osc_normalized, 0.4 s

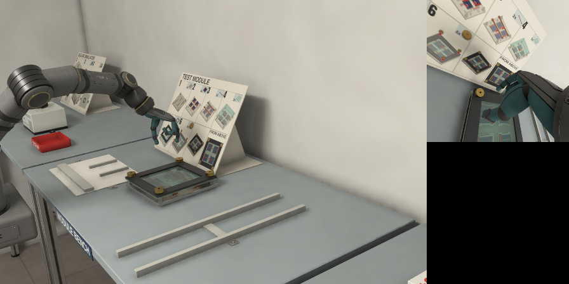R 610 -38 118, 1 0 -100, 90 -44 1, 33, tips 13 8 104, 12 70 106, 6 37 62. Base. Camera -25 -1369 565, 49 82 -30, 84 -54 -8

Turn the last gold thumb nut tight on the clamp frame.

[-0.110, 0.005, 0.104, 0.000, 0.000, 0.000, 0.18, 0.000, 0.000, 0.000, 0.000, 0.000, 0.000, 0.000, 0.000, 0.000, 0.000, 0.000, 0.000]
